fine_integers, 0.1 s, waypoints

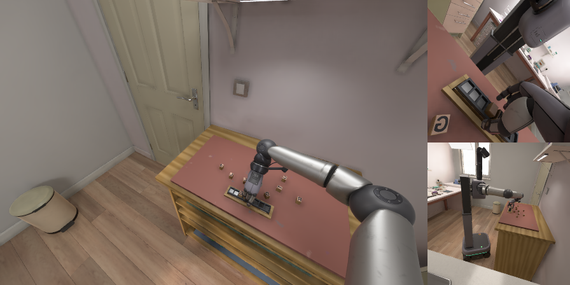R 441 -147 907, 1 1 -100, -85 52 0, 29, tips 13 12 105, 13 70 105, 6 37 62, -8 34 55. Base. Head 0 40. Camera 136 -2 1444, 76 0 -64, 0 -100 0
44124,-14745,90745,-15301,27298,124,2878,1251,1174,10464,1270,6969,10526,561,3657,6153,-821,3394,5475,0,0,0,-4,6995

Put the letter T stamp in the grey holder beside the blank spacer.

44102,-14738,92567,-15294,27294,113,3898,1253,434,10446,1270,7469,10526,562,3661,6237,-820,3397,5510,-55,3,0,12,6997
